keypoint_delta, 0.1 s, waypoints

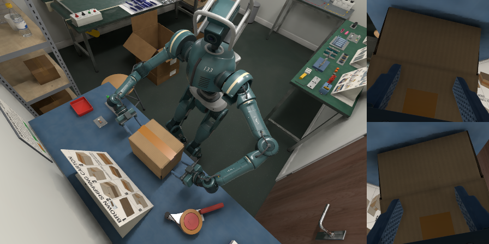R -172 906 544, 63 55 -55, 66 0 75, 70. L 79 903 326, -64 54 54, -65 -1 -76, 70. Base. Camera 1019, 9 82 56, 99 -11 0

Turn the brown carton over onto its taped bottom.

R500500499501500500500501501 L501499501501502495499502497 B500500500
